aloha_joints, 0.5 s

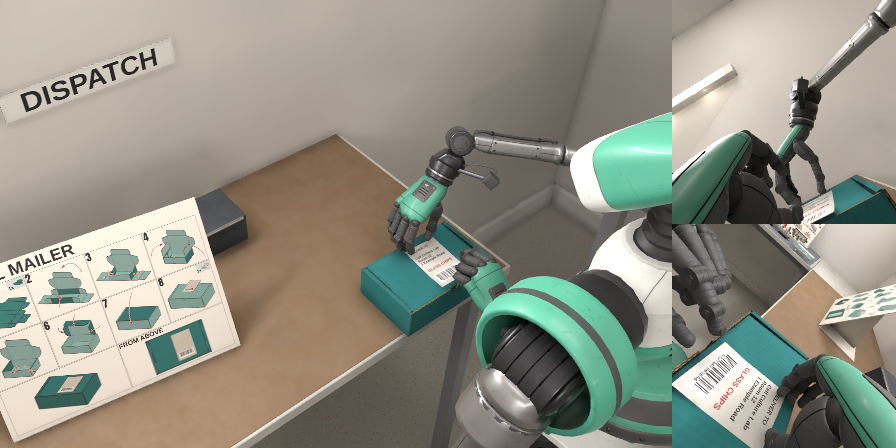R joints 58 36 -61 89 90 -70 -50, 472 -57 86, -1 0 -100, -1 100 0, 37, tips 15 21 124, 21 73 125, 4 74 125, -12 75 122, -28 77 109. L joints 12 26 -79 117 93 71 -84, 345 -53 118, 87 -20 -44, -45 1 -89, 22, tips 15 -21 125, 15 -72 125, 6 -43 74, -10 -40 66, -21 -40 59. Torso joints 326. Base. Camera -209 762 1137, 54 -48 -69, -65 -76 1
[0.203, 0.462, -1.385, 2.039, 1.625, 1.237, -1.462, 0.23, 0.015, -0.021, 0.125, 0.015, -0.072, 0.125, 0.006, -0.043, 0.074, -0.010, -0.040, 0.066, -0.021, -0.040, 0.059, 1.009, 0.632, -1.067, 1.552, 1.574, -1.224, -0.873, 0.39, 0.015, 0.021, 0.124, 0.021, 0.073, 0.125, 0.004, 0.074, 0.125, -0.012, 0.075, 0.122, -0.028, 0.077, 0.109, 0.326, 0.000, 0.000, 0.000]

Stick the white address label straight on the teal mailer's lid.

[0.150, 0.582, -1.411, 2.164, 1.783, 1.183, -1.573, 0.22, 0.014, -0.021, 0.125, 0.015, -0.072, 0.125, 0.006, -0.043, 0.075, -0.010, -0.040, 0.066, -0.021, -0.040, 0.059, 1.002, 0.626, -1.074, 1.537, 1.570, -1.222, -0.881, 0.39, 0.015, 0.022, 0.124, 0.021, 0.074, 0.126, 0.004, 0.075, 0.126, -0.012, 0.075, 0.122, -0.027, 0.076, 0.109, 0.328, 0.000, 0.000, 0.000]
